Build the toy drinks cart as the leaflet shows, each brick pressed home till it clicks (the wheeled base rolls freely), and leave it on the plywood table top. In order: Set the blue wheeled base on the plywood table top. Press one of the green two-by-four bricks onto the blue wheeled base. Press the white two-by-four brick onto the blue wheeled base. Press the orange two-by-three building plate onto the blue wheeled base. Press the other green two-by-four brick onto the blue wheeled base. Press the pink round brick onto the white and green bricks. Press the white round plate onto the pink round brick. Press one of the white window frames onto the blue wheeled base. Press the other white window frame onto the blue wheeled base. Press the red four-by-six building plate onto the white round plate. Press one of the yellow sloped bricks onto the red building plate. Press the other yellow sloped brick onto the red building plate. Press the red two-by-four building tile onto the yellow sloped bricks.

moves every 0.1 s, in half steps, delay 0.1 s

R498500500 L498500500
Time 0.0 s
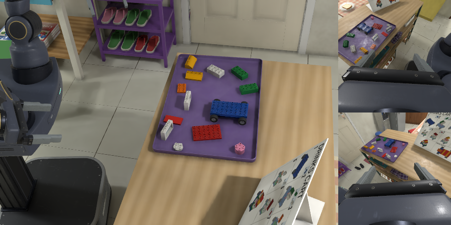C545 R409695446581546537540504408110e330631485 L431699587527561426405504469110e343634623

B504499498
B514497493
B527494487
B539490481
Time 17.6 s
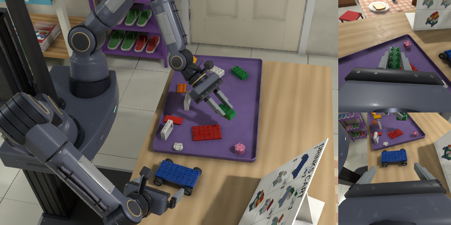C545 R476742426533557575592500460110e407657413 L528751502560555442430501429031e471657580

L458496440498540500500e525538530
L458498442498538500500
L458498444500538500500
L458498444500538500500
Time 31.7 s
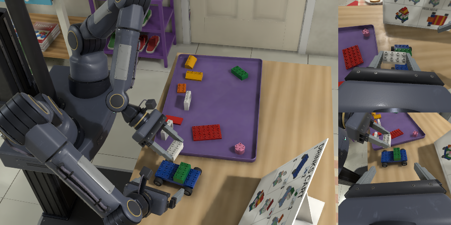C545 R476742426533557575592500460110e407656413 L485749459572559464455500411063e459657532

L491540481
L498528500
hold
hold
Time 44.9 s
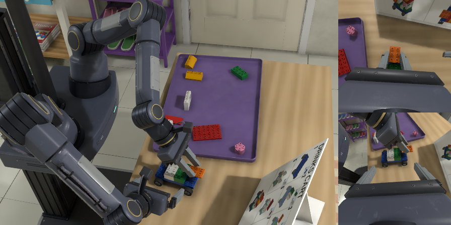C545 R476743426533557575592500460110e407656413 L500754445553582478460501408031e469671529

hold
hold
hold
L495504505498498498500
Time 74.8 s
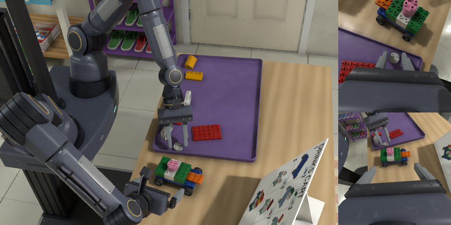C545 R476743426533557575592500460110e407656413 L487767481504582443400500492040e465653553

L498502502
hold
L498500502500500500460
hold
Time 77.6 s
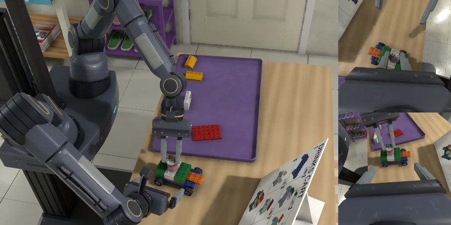C545 R476742426533557575592500460110e407656413 L482748451491582444401500516031e448650530

hold
L502504502498500498500
L504510501496500499500
L502510502
L501508504
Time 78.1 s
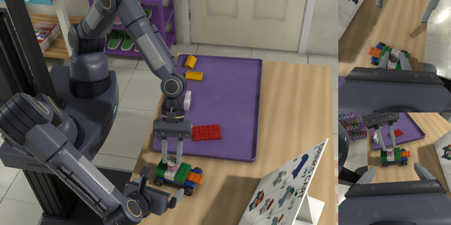C545 R476743426533557575592500460110e407656413 L483750451491581442401500516031e450651531

L498508502
L498508502
hold
hold
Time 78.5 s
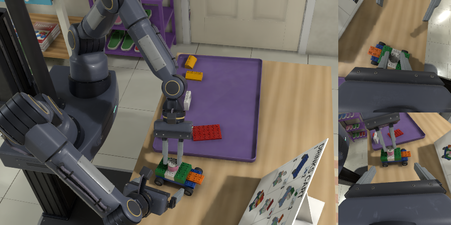C545 R476742426533557575592500460110e407656413 L483751451491581442401501516031e451651531

L498506502
L498510502
L496516503504500501500
L496518503
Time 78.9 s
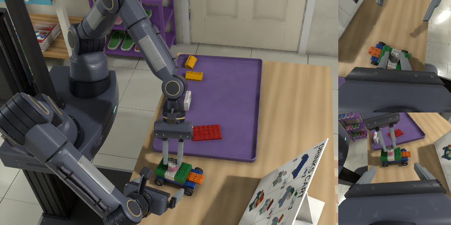C545 R476742426533557575592500460110e407656413 L483751451491581442401500516031e451652531

L496518503
L496520503
hold
L496516503
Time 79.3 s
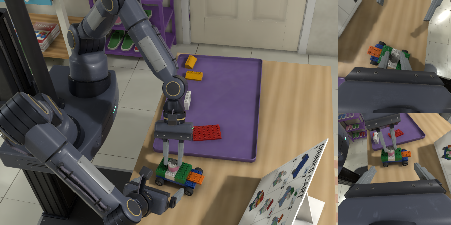C545 R476742426533557575592500460110e407657413 L483752451491581442401500515031e451652530

L494510503
L494504503500502500500
L494496503
L496492503
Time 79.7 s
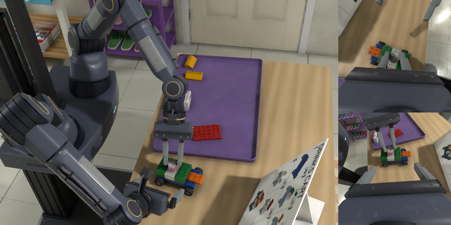C545 R476743426533557575592500460110e407657413 L483752451491581442401500516031e451652530

L498490502
L498492502
hold
hold
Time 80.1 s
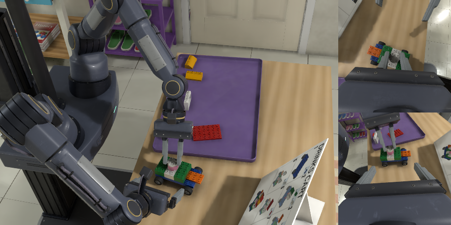C545 R476742426533557575592500460110e407656413 L483751451491581443401500516031e450651531

L498500502
L498504502
L498504502
L498502502500500500513
hold
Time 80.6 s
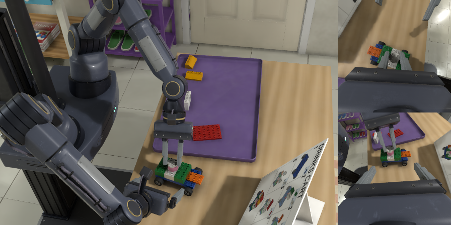C545 R476742426533557575592500460110e407656413 L483752451491581443401500516031e451652530

hold
hold
L498496502500500498538
L498478502
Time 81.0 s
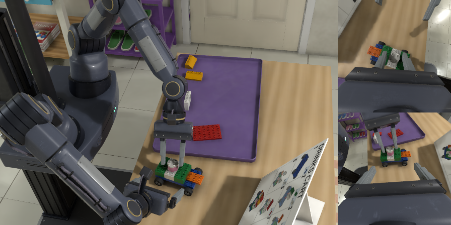C545 R476742426533557575592500460110e407656413 L483752451491581443401500516051e451652530

L497458507498496500500
L496452523496486501500
L495460541494474501500
L494474550492468501500
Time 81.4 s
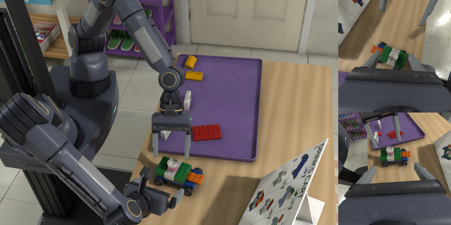C545 R476743426533557575592500460110e407656413 L482744454495580441400501509082e447647534

L494488550492464499500
L496498547492464499500
L496500547492464499500
L497504545494466499500
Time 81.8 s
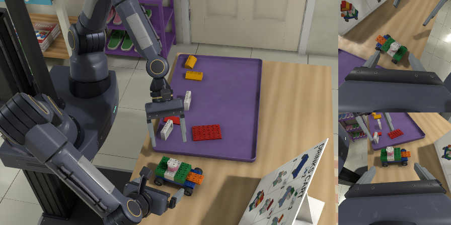C545 R476742426533557575592500460110e407656413 L482742464511576436402500482082e444641546

L495506541496470499500
L495508541496472499500
L495508545493468497500e570532582
L496506549493464495500e552528558
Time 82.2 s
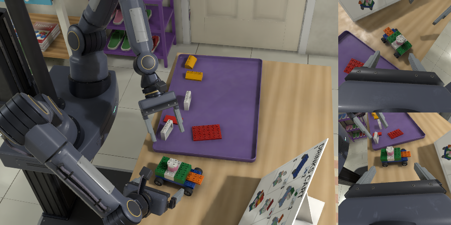C545 R476743426533557575592500460110e407657413 L481743473527574438409500459082e452642560

L494506548491464495500e532520531
L494510548491462495500e523516514
L496512547493464495500e518516499
L496514549495464493500e518514487
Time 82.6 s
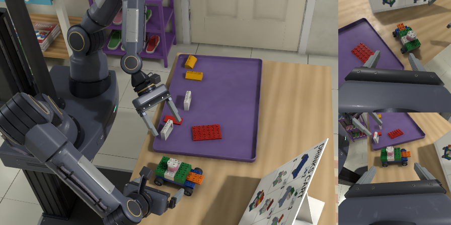C545 R476743426533557575592500460110e407657413 L480745484546569444423500436082e460647569

L496518549495464493500e518516473
L496524547495464493500
L497528545495464495500
L496530539497468494500e535540452
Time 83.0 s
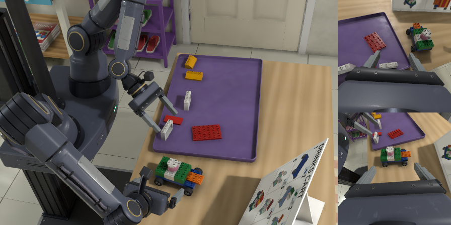C545 R476743426533557575592500460110e407657413 L479750494563564456443500418082e464650564

L497532529499476494500e535544454
L499528518499484496500
L498516511
hold
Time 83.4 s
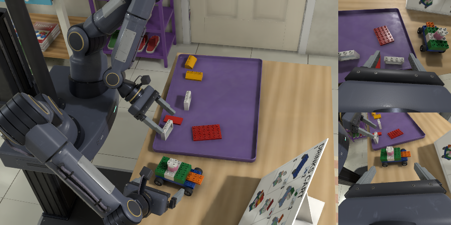C545 R476743426533557575592500460110e407657413 L479756499571562466457500410082e471658555

L498498502
hold
hold
L502518500498500500500
L504536497
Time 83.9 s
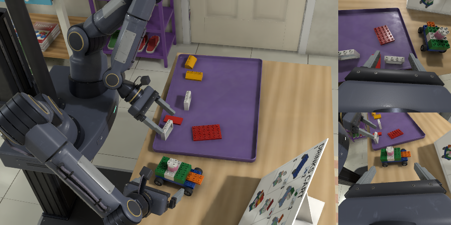C545 R476742426533557575592500460110e407657413 L479756499571562466457500410082e471659554

L502542498
L500534500
L498518502
hold
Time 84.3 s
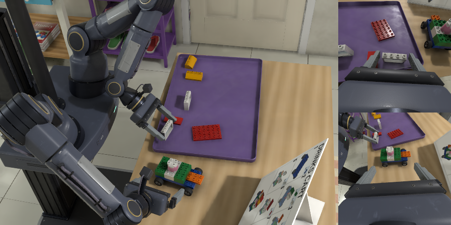C545 R476743426533557575592500460110e407657413 L480765498571562466457500410082e476666549

hold
L498498502500500500460
L498498502500500500460
L498498500500500500460
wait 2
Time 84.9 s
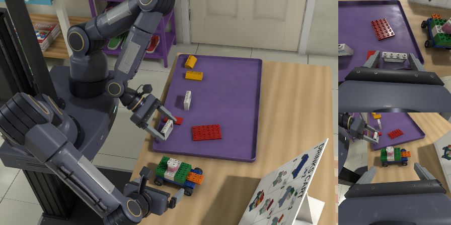C545 R476742426533557575592500460110e407657413 L480765498571562466457500410079e476667548

L498500502500500500460
L498500502500500500490
L498500502500500500490
L498496502500500500490
L498478502
L500452502
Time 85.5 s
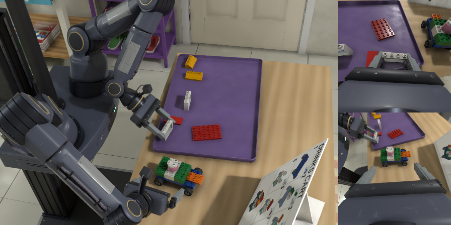C545 R476743426533557575592500460110e407657413 L480765498571562466457500410063e476667548

L500422502
L500402500
L502392489
L506396477
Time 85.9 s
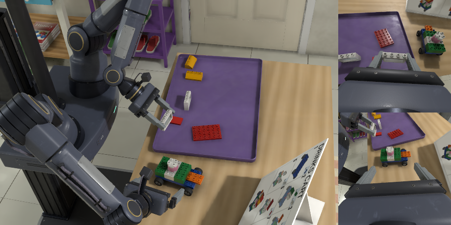C545 R476742426533557575592500460110e407657413 L480749498571562466457500410063e466653559

L510400460
L513406445
L519424430
L525440417
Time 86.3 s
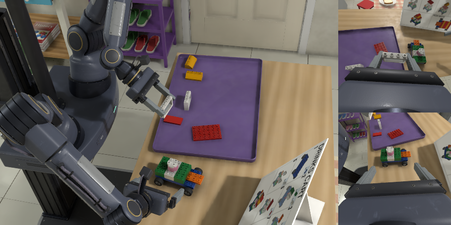C545 R476742426533557575592500460110e407657413 L482728489571562466457500410063e453642568

L527462406
L528482400
L526510400
L525536407
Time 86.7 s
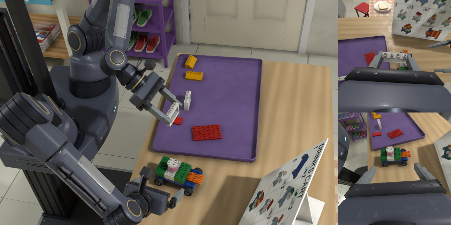C545 R476743426533557575592500460110e407657413 L488719469571562467457500410063e457645557

L521562421e534560409
L516582439498500498500e531564420
L512596462
L505598481
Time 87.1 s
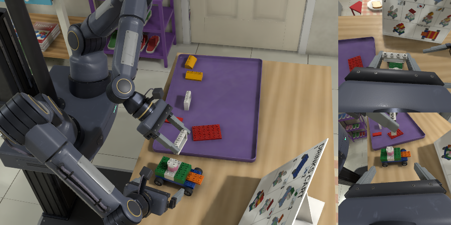C545 R476742426533557575592500460110e407656413 L493731451571562467458500409063e463657538

L499580494500500498500
L498556500
L498528502
hold
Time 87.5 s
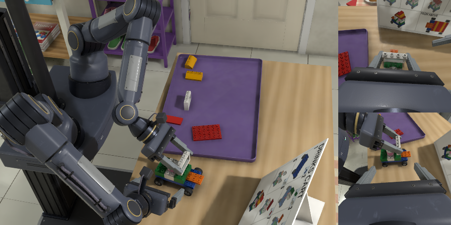C545 R476742426533557575592500460110e407656413 L494748448572561467458500409063e466666529

hold
hold
L500504502
L502508502498500502500
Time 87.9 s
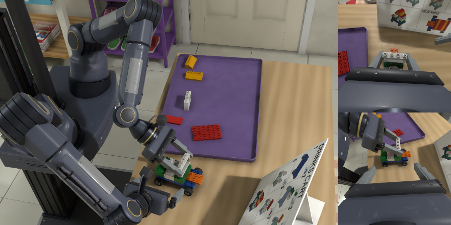C545 R476742426533557575592500460110e407656413 L494750448572561467458500409063e466667529

L502510502
L500506502500500500500
L498506502
L498506502
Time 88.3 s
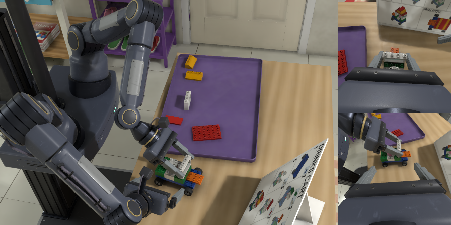C545 R476742426533557575592500460110e407656413 L494752448571562467458500409063e467668529

hold
L498504502
hold
hold
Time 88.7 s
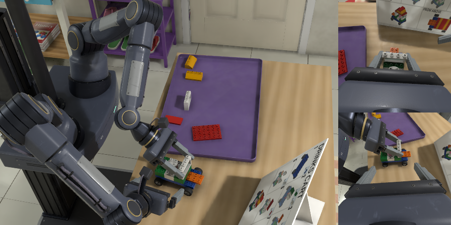C545 R476742426533557575592500460110e407656413 L495752448572561467458500409063e467669528

hold
L496512503
L496518503503500504500
L496520503
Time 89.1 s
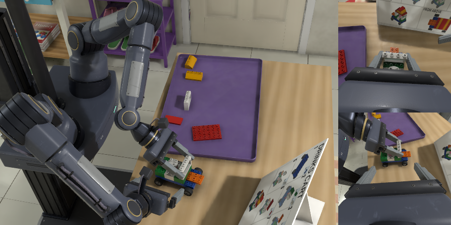C545 R476742426533557575592500460110e407656413 L494753448572561467458500409063e467669528

L498520502
L496522503503500504500
L496520503
L495514505
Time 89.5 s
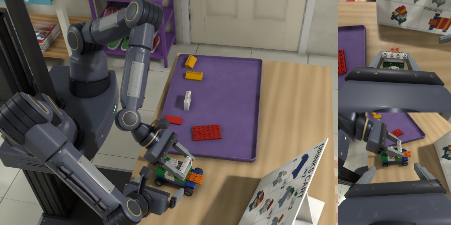C545 R476742426533557575592500460110e407657413 L495753448572562467458500409063e467669528

L495508505500500502500
L497502505
L496498503500500500500
hold
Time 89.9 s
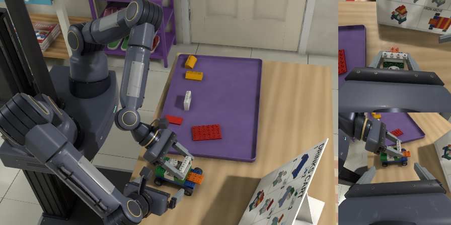C545 R476743426533557575592500460110e407657413 L494753448571562467458500409063e467669528

L498498502
hold
hold
hold
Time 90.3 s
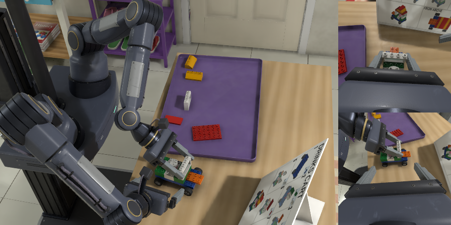C545 R476742426533557575592500460110e407656413 L494753448571562467458500409063e467669528

hold
L498498502500500500513
hold
hold
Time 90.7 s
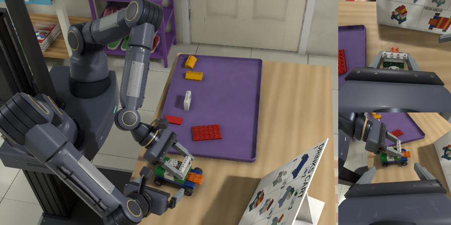C545 R476742426533557575592500460110e407656413 L494753448571562467458500409063e467669528

hold
hold
hold
R498498502498500500460 L498488502
